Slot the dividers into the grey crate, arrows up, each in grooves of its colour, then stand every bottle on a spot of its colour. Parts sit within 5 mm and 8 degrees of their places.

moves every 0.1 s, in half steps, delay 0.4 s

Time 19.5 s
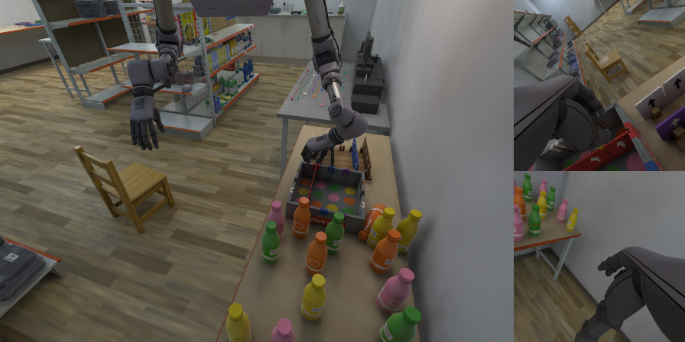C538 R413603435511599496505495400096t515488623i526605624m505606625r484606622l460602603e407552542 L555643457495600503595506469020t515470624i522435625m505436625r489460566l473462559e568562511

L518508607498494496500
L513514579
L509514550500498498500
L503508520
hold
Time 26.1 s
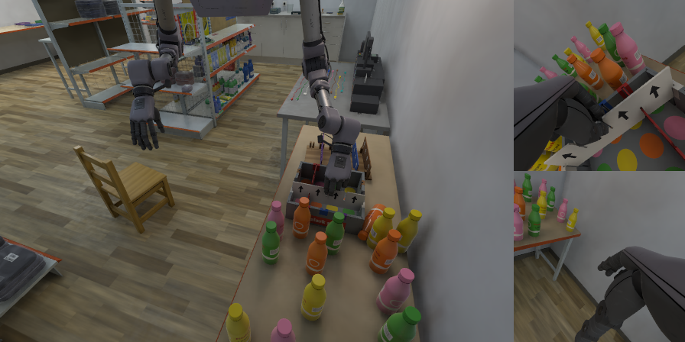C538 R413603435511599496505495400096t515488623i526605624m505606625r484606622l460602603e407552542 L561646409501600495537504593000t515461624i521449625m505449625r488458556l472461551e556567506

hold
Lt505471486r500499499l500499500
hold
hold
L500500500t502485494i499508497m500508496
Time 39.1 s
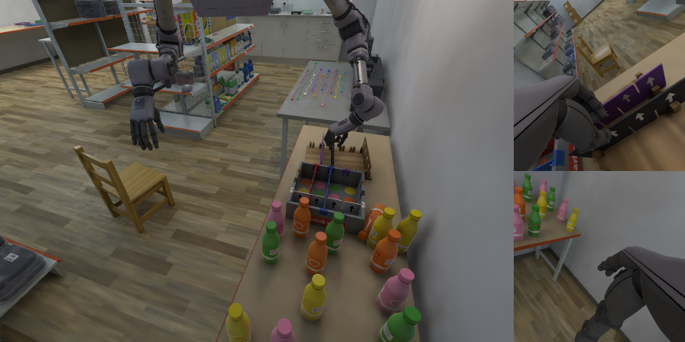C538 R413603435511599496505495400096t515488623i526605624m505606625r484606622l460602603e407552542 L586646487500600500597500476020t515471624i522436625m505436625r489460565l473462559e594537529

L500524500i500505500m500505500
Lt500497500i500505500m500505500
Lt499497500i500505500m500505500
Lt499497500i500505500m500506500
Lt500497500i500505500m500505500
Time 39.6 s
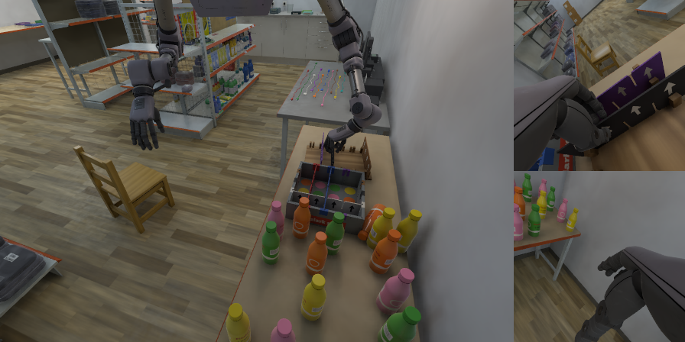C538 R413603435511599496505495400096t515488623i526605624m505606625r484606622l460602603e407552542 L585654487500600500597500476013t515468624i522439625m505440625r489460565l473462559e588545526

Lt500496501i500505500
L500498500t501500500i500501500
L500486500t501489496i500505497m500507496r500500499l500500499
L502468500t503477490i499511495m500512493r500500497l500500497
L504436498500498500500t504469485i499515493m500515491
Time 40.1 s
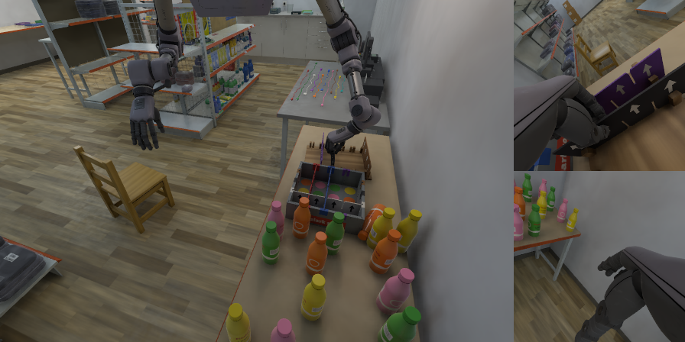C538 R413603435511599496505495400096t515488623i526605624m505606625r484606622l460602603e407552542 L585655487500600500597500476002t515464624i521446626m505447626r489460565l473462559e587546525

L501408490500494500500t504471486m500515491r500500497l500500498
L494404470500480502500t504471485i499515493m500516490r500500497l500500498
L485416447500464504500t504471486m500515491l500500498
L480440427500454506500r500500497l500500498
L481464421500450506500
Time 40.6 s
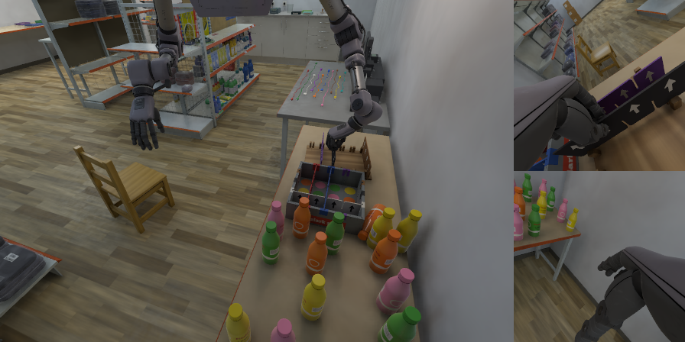C538 R413603435511599496505495400096t515488623i526605624m505606625r484606622l460602603e407552542 L586648487501600500597499477000t515461624i521449625m505449625r489460563l473462557e593539528

L481482417498446504500r500499497l500499498
L483492417498446504500
L481498419496446504500
L481500415496446504500r500499499l500499498
L481502417496446502500
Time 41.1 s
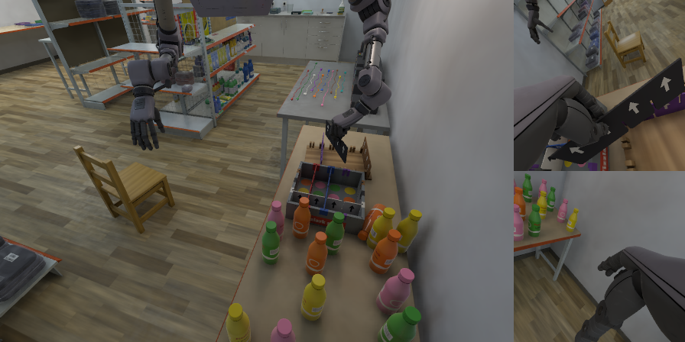C538 R413603435511599496505495400096t515488623i526605624m505606625r484606622l460602603e407552542 L582629472498600500600502508000t515461623i521448625m505449625r489459559l473462554e609520523

L483502419498448502500
L481504419496446502500
L483504417496446500500
L481504419496448500500
L481506421496450500500
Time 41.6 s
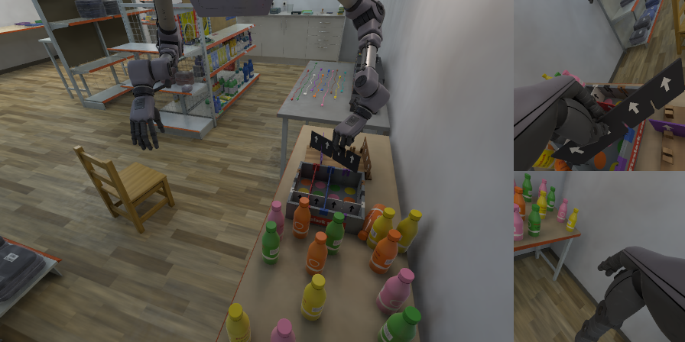C538 R413603435511599496505495400096t515488623i526605624m505606625r484606622l460602603e407552542 L577628450496600497584505554000t515461623i521448625m505449625r488458556l472460551e604529524

L484512437496460500500
L489514455498470500500
L494510474
hold
hold
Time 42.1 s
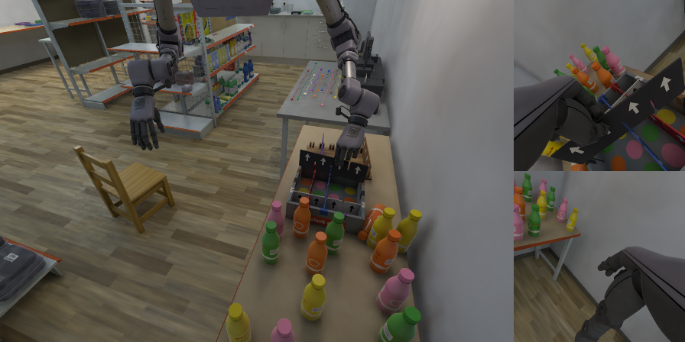C538 R413603435511599496505495400096t515488623i526605624m505606625r484606622l460602603e407552542 L573629431495600494553508584000t515461623i521448625m505449625r488458556l472460551e585548525

L500500500498498498500
hold
L500500500500500500500
hold
hold
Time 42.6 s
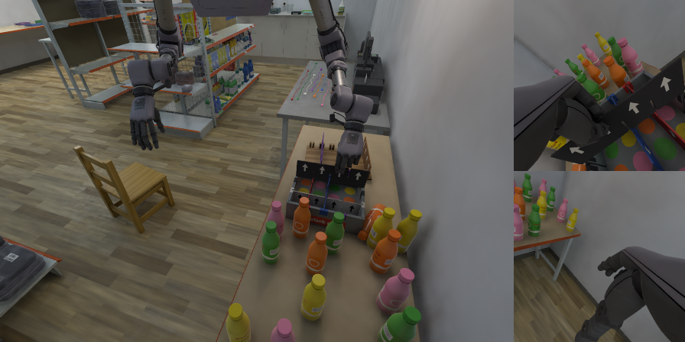C538 R413603435511599496505495400096t515488623i526605624m505606625r484606622l460602603e407552542 L571631423496600492537509592000t515461623i521448625m505449625r488458556l472460551e576555523

L502512500500502502500
L502522500500504504500
L502522498
L500516500
L500514500
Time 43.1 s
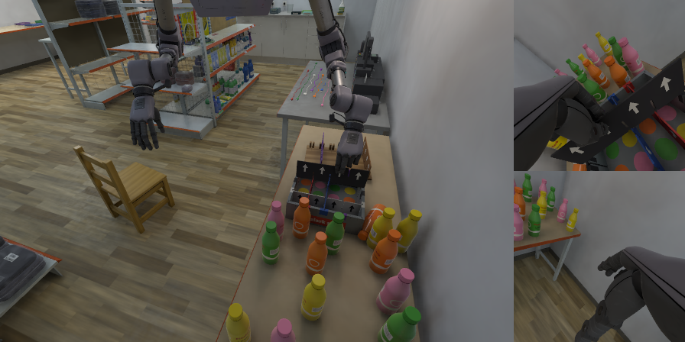C538 R413603435511599496505495400096t515488623i526605624m505606625r484606622l460602603e407552542 L571631422497600491537509592000t515461623i521448625m505449625r488458556l472460551e576555523

L500516500
L500518500
L500520500
L500512500
hold
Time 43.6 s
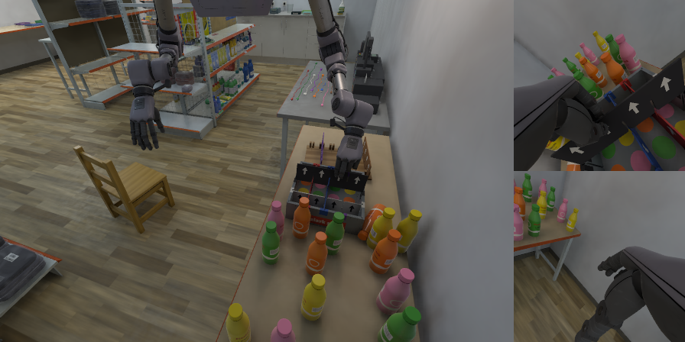C538 R413603435511599496505495400096t515488623i526605624m505606625r484606622l460602603e407552542 L571636422495600492538510592000t515461623i521448625m505449625r488458556l472460551e575556520

hold
L500520500
L500540500
L498552500
L500552500
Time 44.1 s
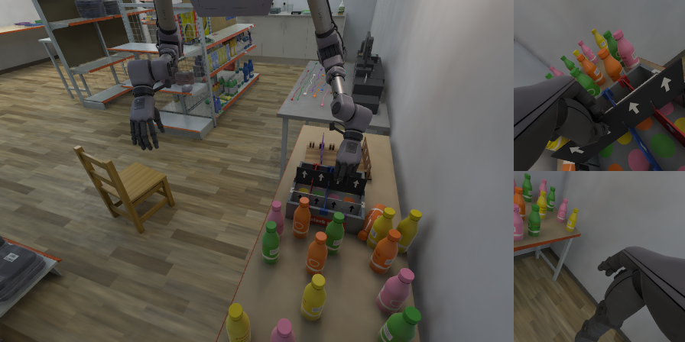C538 R413603435511599496505495400096t515488623i526605624m505606625r484606622l460602603e407552542 L571640422495600492538510592000t515461623i521448625m505449625r488458556l472460551e573557519

L500548500
L502540500
L502530500
L500520500
hold
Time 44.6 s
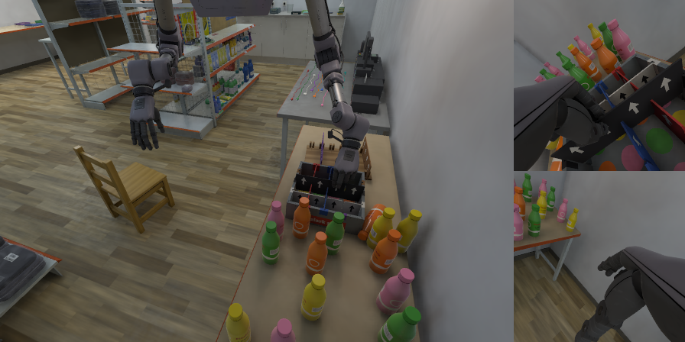C538 R413603435511599496505495400096t515488623i526605624m505606625r484606622l460602603e407552542 L571650422495599492538510592000t515461623i521448625m505449625r488458556l472460551e570561514

hold
L500504502
hold
L500502502
Lt502478491i499512495m500511494
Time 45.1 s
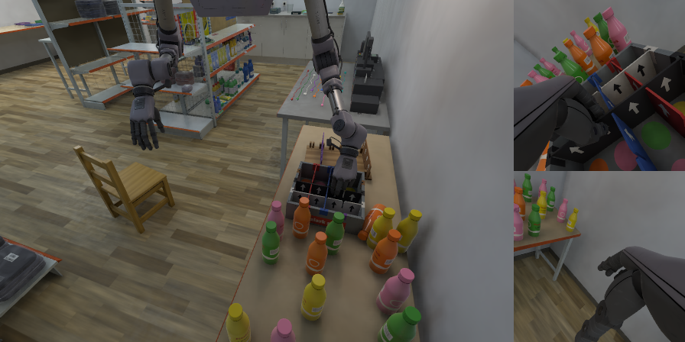C538 R413603435511599496505495400096t515488623i526605624m505606625r484606622l460602603e407552542 L571656422495599491538510592000t515461623i521448625m505449625r488458556l472460551e568563510

L500500502t501492497i500504498m500504498
L500498502t500501500i500499500m500499500
hold
L500498500
Lt500501500i500499500m500500499
Lt500502500i500497500m500497500
Lt500507500i501491500m500491500r500501503l500501502
Lt500509500i501490500m500488500r500501505l500501504
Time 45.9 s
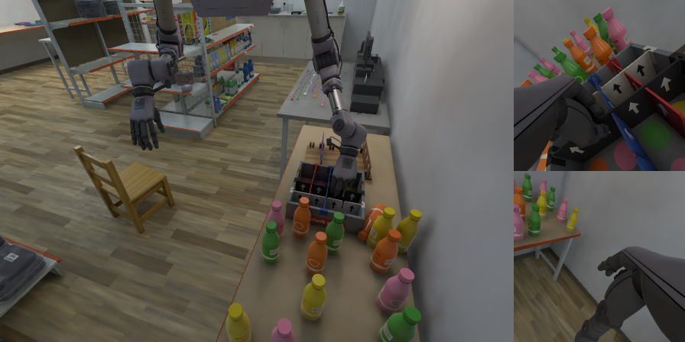C538 R413603435511599496505495400096t515488623i526605624m505606625r484606622l460602603e407552542 L571656422495600492538510592001t515463624i521446625m505447626r488458556l472460551e568563510

L500486502t500506500m500492500r500502506l500501504
L500460506500496498500r500501506l500501505
L501446520502486498500t500500501l500501504
L501450544502468500500r500500503l500501504
L500462562502454500500
L500476572502448500500
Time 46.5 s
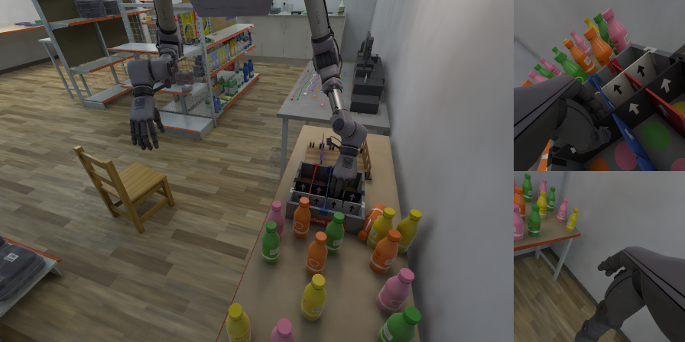C538 R413603435511599496505495400096t515488623i526605624m505606625r484606622l460602603e407552542 L571655422495600492538510592020t515471624i522436625m505436625r489459561l473461554e568562511

L500488572502444500500
L500496574502444498500
L500500574502446498500
L500502574502446500500
L500502572502446502500
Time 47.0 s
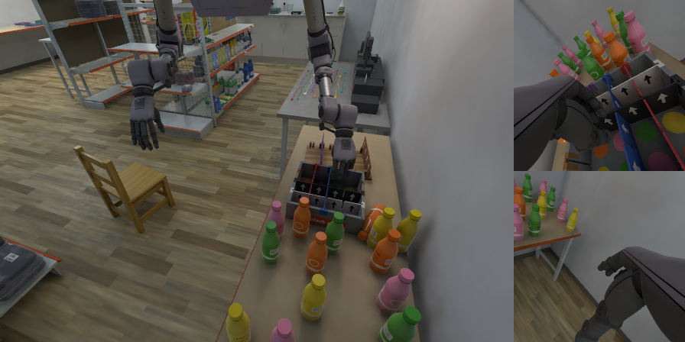C538 R413603435511599496505495400096t515488623i526605624m505606625r484606622l460602603e407552542 L572644434498600493509507599020t515471625i522435625m505436625r489460566l473463559e564557530

L498502572502444502500
L500502574502444500500
L502502574502444500500
L502502576502444502500
L502504574502444504500
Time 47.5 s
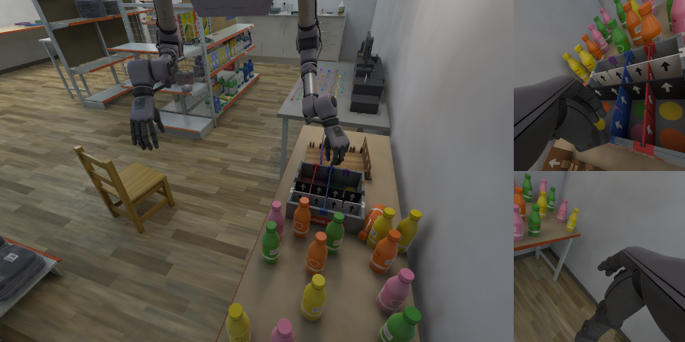C538 R413603435511599496505495400096t515488623i526605624m505606625r484606622l460602603e407552542 L572643452501600495465505594020t515471625i522435625m505436625r489460566l473463560e553551545

L502506572502446502500
L502506574502444502500
L502508568502450502500
L501512554502462502500
L500514536502474502500
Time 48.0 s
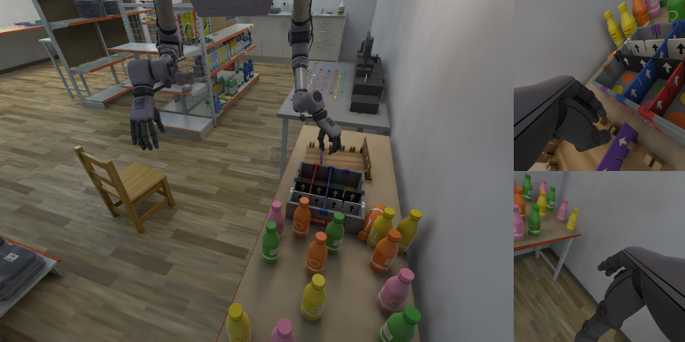C538 R413603435511599496505495400096t515488623i526605624m505606625r484606622l460602603e407552542 L573643473501600498421502561020t515471625i522435625m505436625r489460566l473463560e545546553

L501508518
L500502504500496500500
hold
hold
L500518500
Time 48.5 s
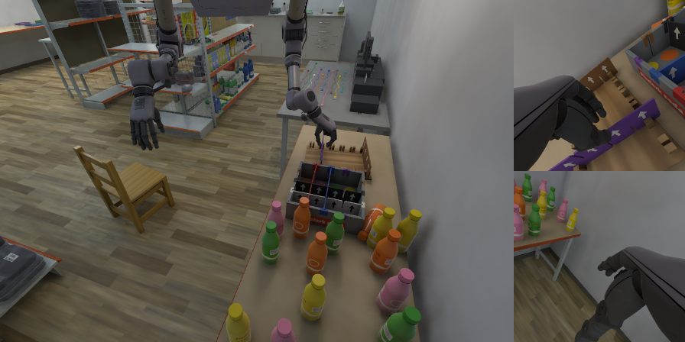C538 R413603435511599496505495400096t515488623i526605624m505606625r484606622l460602603e407552542 L573646489500600500403500525020t515471625i522435625m505436625r489460566l473463560e539544555

L500536500t500497500i500502500m500502500
L500544498t500494500i500505500m500505500
L500540498t500494500m500505500
L500524500t500494500i499505500m500505500
Lt500494500i499505500m500505500
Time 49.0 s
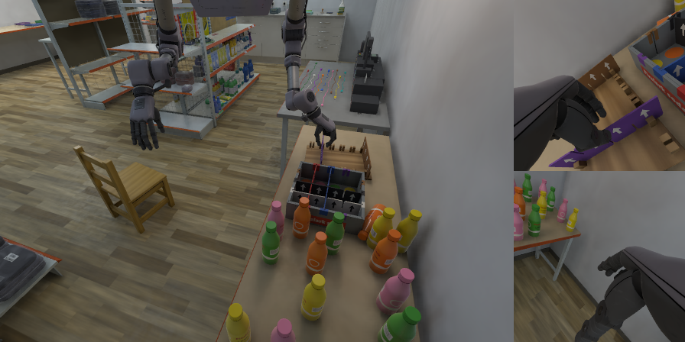C538 R413603435511599496505495400096t515488623i526605624m505606625r484606622l460602603e407552542 L573647490500600500403500524020t515471625i522435625m505436625r489460566l473463560e539544555

Lt500494500i499505500m500505500
Lt500494500i499506500m500505500
hold
Lt502486495i500506498m500506497r500500499l500500499
L500500500t504474488i499511494m500511493r500500497l500500497
